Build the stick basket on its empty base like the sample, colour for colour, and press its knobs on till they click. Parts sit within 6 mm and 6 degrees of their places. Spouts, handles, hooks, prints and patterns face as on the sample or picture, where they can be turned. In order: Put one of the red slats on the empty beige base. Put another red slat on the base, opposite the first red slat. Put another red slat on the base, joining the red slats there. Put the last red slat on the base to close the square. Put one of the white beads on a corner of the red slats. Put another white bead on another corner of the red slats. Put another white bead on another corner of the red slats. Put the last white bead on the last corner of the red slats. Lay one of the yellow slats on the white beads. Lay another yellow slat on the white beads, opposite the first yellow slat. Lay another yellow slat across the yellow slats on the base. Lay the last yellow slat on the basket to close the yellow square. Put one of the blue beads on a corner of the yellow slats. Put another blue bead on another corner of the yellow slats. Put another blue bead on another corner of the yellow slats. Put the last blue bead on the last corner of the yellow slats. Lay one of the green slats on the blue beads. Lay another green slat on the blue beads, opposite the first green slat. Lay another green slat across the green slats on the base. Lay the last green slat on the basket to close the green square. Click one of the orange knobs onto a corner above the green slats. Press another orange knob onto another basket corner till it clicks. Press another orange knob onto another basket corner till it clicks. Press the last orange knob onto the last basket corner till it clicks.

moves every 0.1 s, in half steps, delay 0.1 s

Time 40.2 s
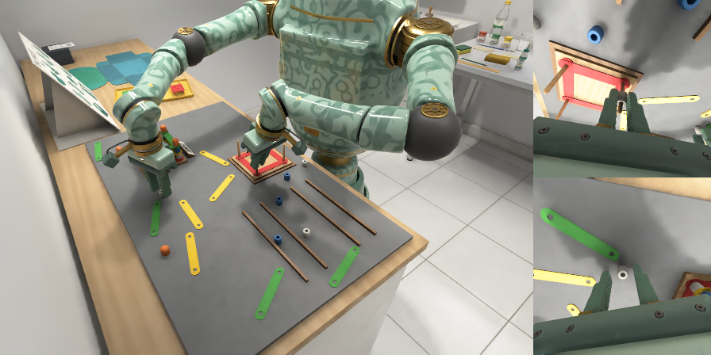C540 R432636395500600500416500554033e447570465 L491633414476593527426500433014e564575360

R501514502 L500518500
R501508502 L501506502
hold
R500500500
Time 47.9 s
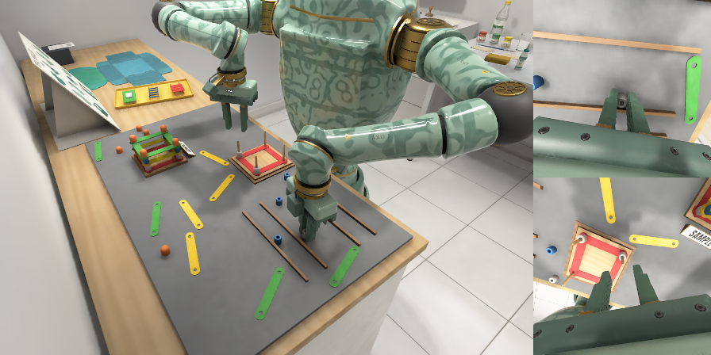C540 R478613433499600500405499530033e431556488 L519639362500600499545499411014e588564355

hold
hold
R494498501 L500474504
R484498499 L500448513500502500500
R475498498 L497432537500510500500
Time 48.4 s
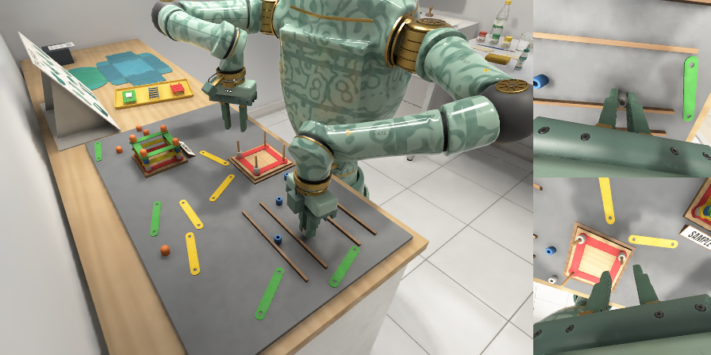C540 R476612432499600500405499530033e431556489 L518634363500600499545499411014e588561355

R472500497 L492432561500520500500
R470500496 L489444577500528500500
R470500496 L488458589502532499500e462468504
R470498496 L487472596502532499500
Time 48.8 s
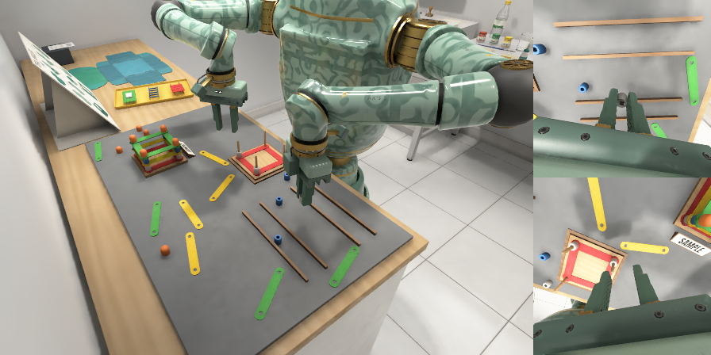C540 R470613432500600500405499530033e430555492 L516622378500600499528499404014e584554355

R470498496499500498500 L487482601502532499500
R468498497 L487488601500532500500
R469500499 L487494601500532500500
R471500498 L487496601502532499500
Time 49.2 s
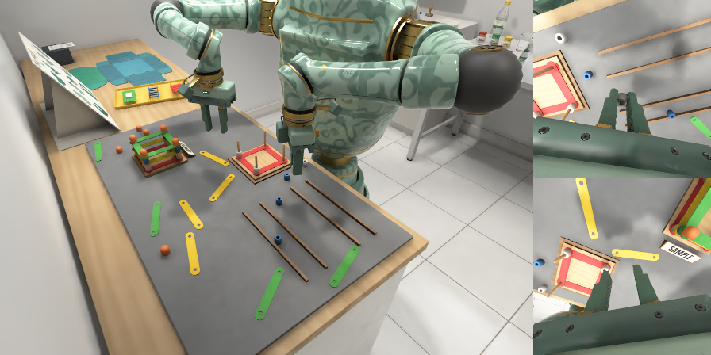C540 R463612431501600500405501530033e429555495 L513619399500600499505499400014e571550358

R470500496 L487498601502532499500
R470500496 L488500598500532500500
R472498497 L487500592500532500504
R477498497 L489500577502530499500
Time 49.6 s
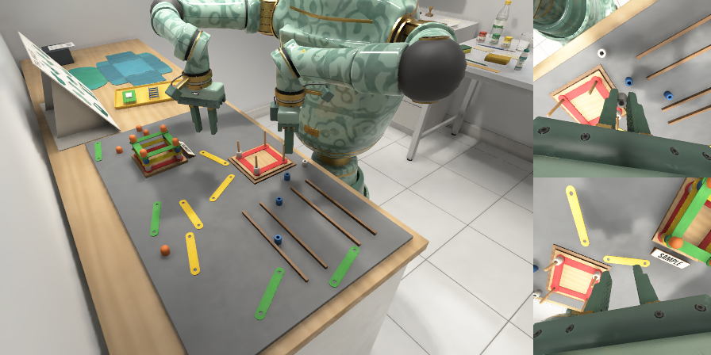C540 R457613430501600500405501530033e428555497 L510619419500600499481499402014e554548364

R483498497 L492500559502526499500
R493500499 L497498532503516501500
R498500501 L501498513
hold
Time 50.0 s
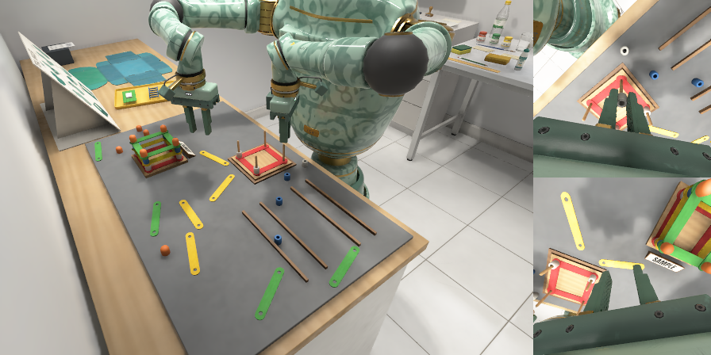C540 R454613430501600500405501530033e428555497 L509619427500600500469500405014e547549367

hold
hold
R500498500
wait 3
L500508500
L499516498497500499500
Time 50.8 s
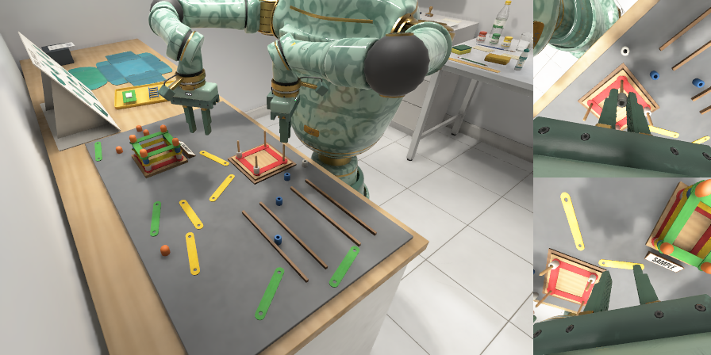C540 R454612430500600500405500530033e428555497 L509619427500600500469500405014e547549367

L500522500
L500526500
L501540502e495540498
L500552500
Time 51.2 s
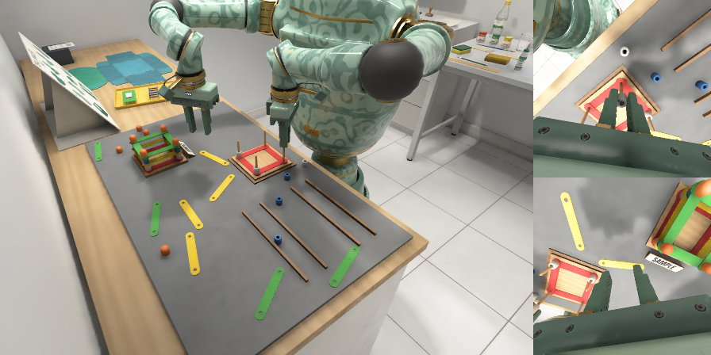C540 R454612430500600500405500530033e428555497 L509625427501600499469499405014e546554367

L500554500
L500546500
L500528500
L500512500500500500516
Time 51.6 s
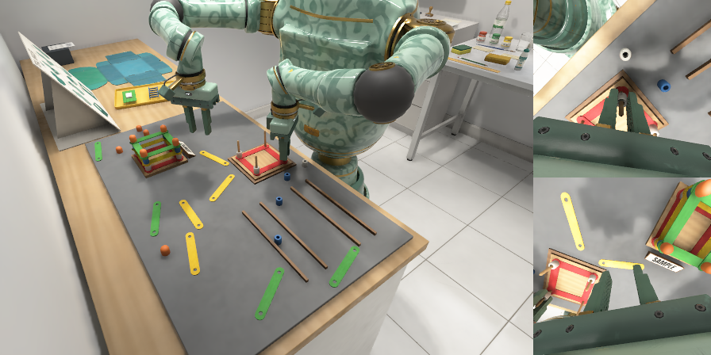C540 R454612430500600500405500530033e428555497 L509635427501600499469499405014e545562368

hold
hold
hold
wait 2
R502500481500504500500 L502478499
